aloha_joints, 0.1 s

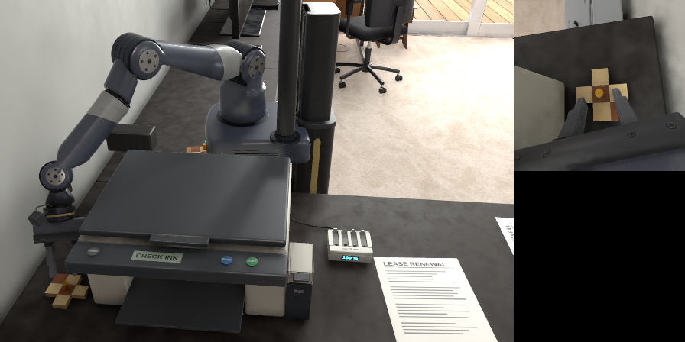R joints -44 78 48 38 40 -77, 487 532 57, -4 51 -86, 100 8 0, 40. Torso joints 584. Base. Camera 74 1347 855, -4 -84 -54, -100 4 0
[-0.764, 1.355, 0.841, 0.659, 0.703, -1.346, 0.37, 0.584, 0.000, 0.000, 0.000]

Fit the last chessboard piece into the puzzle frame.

[-0.774, 1.397, 0.795, 0.655, 0.699, -1.333, 0.37, 0.584, 0.000, 0.000, 0.000]
